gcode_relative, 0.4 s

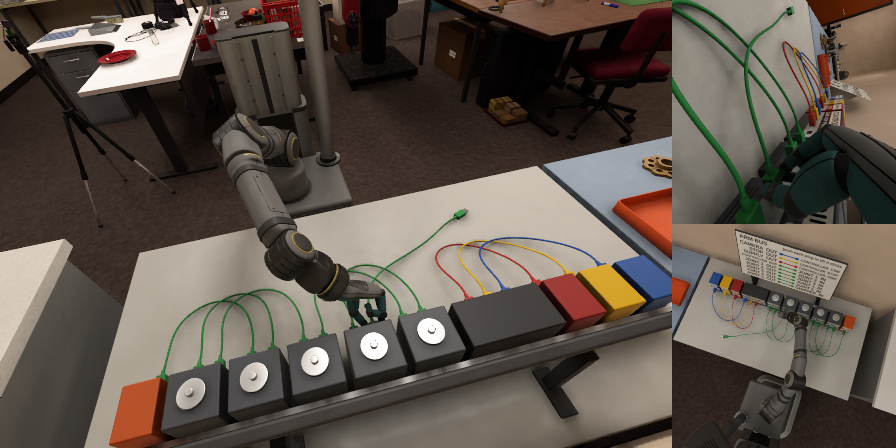R 632 112 55, 51 6 -86, -12 99 0, 3, tips 16 29 103, 14 52 106, 6 38 53. Base. Camera 882 34 611, -68 9 -72, 22 97 -9

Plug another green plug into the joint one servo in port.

G91 G1 X0.7 Y2.4 Z0.0 A0.4 B-0.1 C-2.6 S0.0
M100 (thumb) 0.5 -0.1 1.0
